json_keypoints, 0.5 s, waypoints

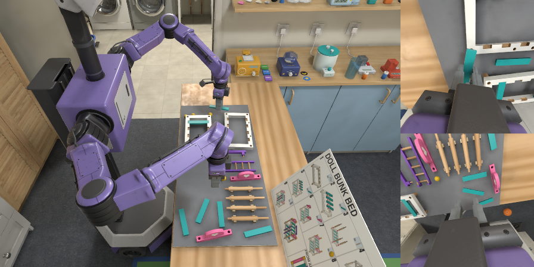R 480 -320 191, 0 0 -100, 0 -100 0, 27. L 531 209 66, 0 -6 -100, -29 -96 6, 19. Base. Camera 434 -801 926, 0 69 -72, 100 -1 -1
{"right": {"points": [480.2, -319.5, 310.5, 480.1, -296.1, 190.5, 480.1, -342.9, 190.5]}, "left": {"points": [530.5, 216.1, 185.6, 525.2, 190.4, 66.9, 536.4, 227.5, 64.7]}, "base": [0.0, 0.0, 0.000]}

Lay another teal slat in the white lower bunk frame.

{"right": {"points": [480.1, -319.6, 310.5, 480.2, -296.4, 190.5, 480.1, -343.2, 190.6]}, "left": {"points": [440.8, 118.7, 214.3, 442.5, 86.6, 98.2, 444.2, 106.2, 94.5]}}
